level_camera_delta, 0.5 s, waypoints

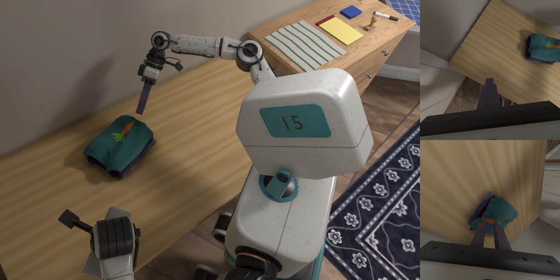R -162 900 757, -27 81 -52, 1 -53 -84, 20. L -175 777 223, -27 94 21, 24 -15 96, 0. Base. Camera 1027, 9 81 58, 99 -10 0

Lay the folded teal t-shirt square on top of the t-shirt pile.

R478482469538448511500 L500500500500500500501 B500500500
